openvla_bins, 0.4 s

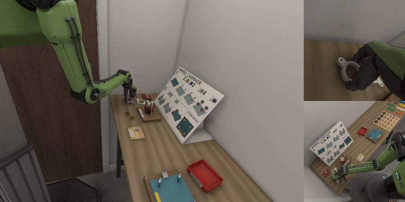R -156 -14 1059, -12 87 47, 39 -39 83, 51, tips 15 12 125, 24 78 126, 6 78 125, -10 43 56. Base. Camera 533, 12 -87 -47

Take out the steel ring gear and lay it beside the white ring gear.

127 133 131 128 128 128 140 127 109 131 129 139 129 128 138 130 128 128 128 128 128 128
